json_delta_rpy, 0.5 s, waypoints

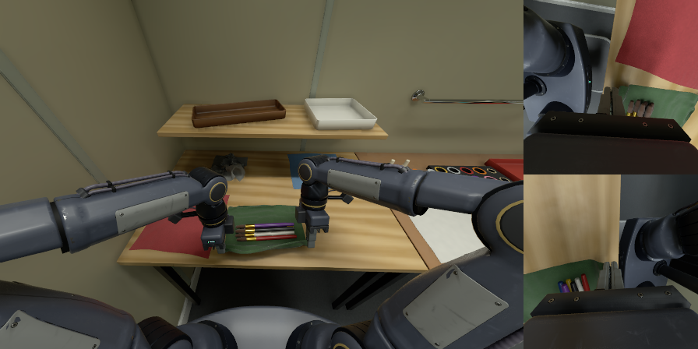R 301 -143 59, -40 -3 -92, -92 -6 40, 2. L 285 115 59, -15 -1 -99, 99 6 -15, 2. Base. Head 0 42. Camera 55 0 550, 74 0 -67, 0 -100 0

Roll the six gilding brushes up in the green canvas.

{"right": {"position": {"x": 22.3, "y": 1.1, "z": 14.1}, "rotation": {"roll": 0.0, "pitch": -1.4, "yaw": 0.0}, "grip": 0.04}, "left": {"position": {"x": 20.8, "y": 1.1, "z": 15.1}, "rotation": {"roll": 0.0, "pitch": 4.6, "yaw": 0.4}, "grip": 0.04}, "base": {"forward": 0.2, "left": 0.2, "turn_left": 0.0}, "head": {"pan": 0.0, "tilt": 0.1}}
